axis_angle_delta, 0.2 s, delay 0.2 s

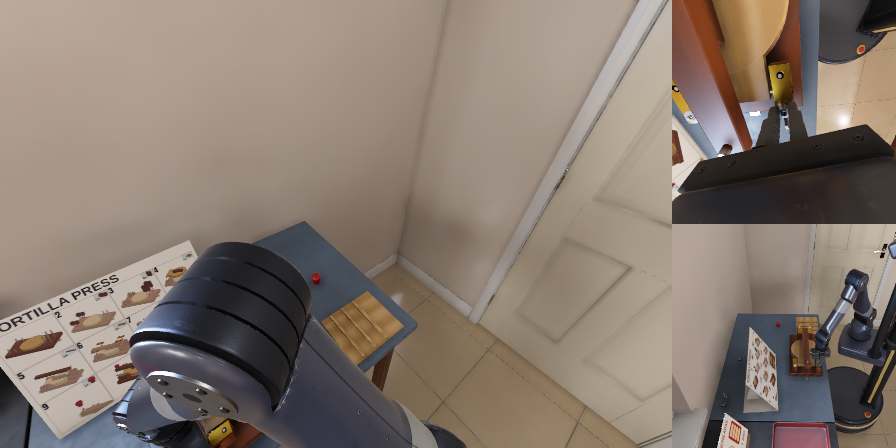R 236 360 896, 0 0 -100, -84 -55 0, 15. Base. Camera 24 134 1566, 76 -20 -61, -25 -97 0

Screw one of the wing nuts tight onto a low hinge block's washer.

position: 0.0 -0.1 -0.1; rotation: 0.00 0.00 -1.00 46.8; gripper: 0.8
base: 0.0 0.0 0.0
